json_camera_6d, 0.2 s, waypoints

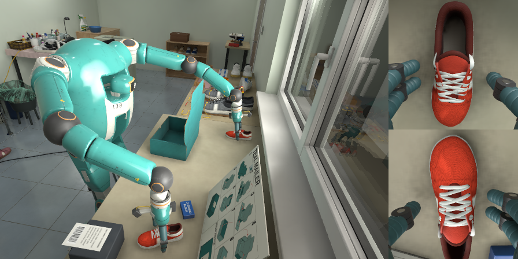R -109 341 775, -6 87 50, -28 -49 82, 80, tips 0 -49 146, 12 48 147, -12 48 147. L 254 23 1380, 14 87 46, -19 49 -85, 80, tips 0 49 145, 12 -48 147, -12 -48 147. Base. Camera 1476, 6 -87 -49
{"right": {"position": [-0.109, 0.341, 0.775], "rotation": [-0.957, 0.086, -0.276, -0.282, -0.492, 0.824], "gripper": 0.080, "thumb": [0.000, -0.049, 0.146], "index": [0.012, 0.048, 0.147], "middle": [-0.012, 0.048, 0.147]}, "left": {"position": [0.254, 0.023, 1.380], "rotation": [0.971, -0.033, -0.237, -0.192, 0.485, -0.853], "gripper": 0.080, "thumb": [0.000, 0.049, 0.145], "index": [0.012, -0.048, 0.147], "middle": [-0.012, -0.048, 0.147]}, "base": [0.000, 0.000, 0.000]}

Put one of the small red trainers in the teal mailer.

{"right": {"position": [-0.109, 0.341, 0.775], "rotation": [-0.957, 0.086, -0.276, -0.282, -0.493, 0.823], "gripper": 0.074, "thumb": [0.000, -0.044, 0.146], "index": [0.012, 0.043, 0.147], "middle": [-0.012, 0.043, 0.147]}, "left": {"position": [0.254, 0.023, 1.380], "rotation": [0.971, -0.033, -0.237, -0.192, 0.486, -0.853], "gripper": 0.073, "thumb": [0.000, 0.043, 0.145], "index": [0.012, -0.043, 0.147], "middle": [-0.012, -0.043, 0.147]}, "base": [0.000, 0.000, 0.000]}
